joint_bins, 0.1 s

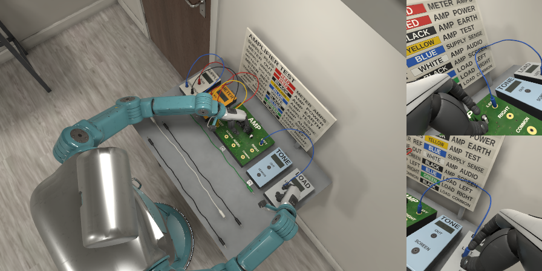R joints 28 18 -4 96 37 -71 9, 571 -221 124, 9 37 -92, 99 7 13, 6, tips 15 32 124, 16 62 125, 6 44 75. L joints 51 24 -48 81 51 -47 24, 601 64 123, 3 -43 -90, -94 30 -18, 6, tips 15 -32 124, 16 -61 125, 6 -44 73. Torso joints 340. Base. Camera 183 -246 1348, 21 29 -93, 81 -59 0

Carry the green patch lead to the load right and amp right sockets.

122 130 124 140 123 130 124 16 128 128 128 128 128 128 128 128 128 120 142 130 144 131 134 119 16 128 128 128 128 128 128 128 129 129 128 128 128 128
